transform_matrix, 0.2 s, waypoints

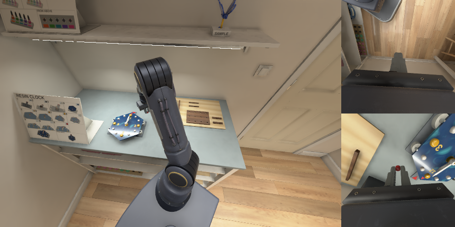R 477 -406 90, 19 -6 -98, 32 95 0, 12. L 171 380 252, 1 0 -100, -48 88 0, 0. Base. Head -54 49. Camera 18 -64 686, 39 -53 -75, -81 -59 0
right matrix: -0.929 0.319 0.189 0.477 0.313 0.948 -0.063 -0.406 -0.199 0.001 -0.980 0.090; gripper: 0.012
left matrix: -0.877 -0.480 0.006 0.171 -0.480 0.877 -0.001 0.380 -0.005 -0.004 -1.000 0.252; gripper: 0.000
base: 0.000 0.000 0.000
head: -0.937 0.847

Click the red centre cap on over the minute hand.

right matrix: -0.954 0.228 0.193 0.500 0.224 0.974 -0.044 -0.354 -0.198 0.002 -0.980 0.095; gripper: 0.000
left matrix: -0.877 -0.480 0.007 0.171 -0.480 0.877 0.000 0.380 -0.006 -0.004 -1.000 0.252
head: -0.935 0.847
